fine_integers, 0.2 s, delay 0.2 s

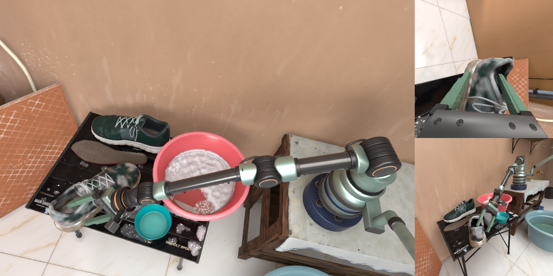R 727 191 558, 78 20 -59, 63 -30 72, 66. Camera 452 429 1401, -3 -58 -82, -97 -18 16
72713,19094,55770,19515,15851,11565,6600

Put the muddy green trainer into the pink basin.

72710,19094,55816,19517,15853,11564,2984
